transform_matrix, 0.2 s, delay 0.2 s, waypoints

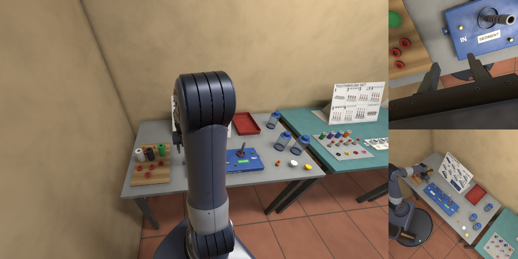R 403 -160 161, 0 -1 -100, -54 -84 1, 54. Base. Camera 6 101 731, 58 -46 -67, -63 -78 0
matrix: 0.843 -0.537 -0.003 0.403 -0.537 -0.843 -0.009 -0.160 0.002 0.009 -1.000 0.161; gripper: 0.054
base: 0.000 0.000 0.000

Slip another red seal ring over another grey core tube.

matrix: 0.844 -0.536 0.010 0.445 -0.536 -0.844 -0.001 -0.074 0.009 -0.005 -1.000 0.134
